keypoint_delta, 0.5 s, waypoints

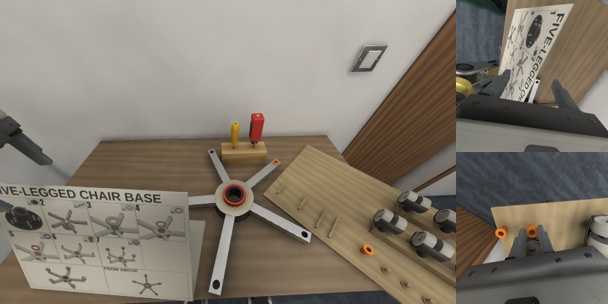R 700 473 128, 0 100 0, -59 0 -81, 23. L -359 225 149, 0 100 0, -12 0 99, 84. Base. Head 0 46. Camera 529, 0 72 69, 100 0 0

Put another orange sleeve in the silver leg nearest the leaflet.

R473396508482500482511500519 L500500500 B500500500
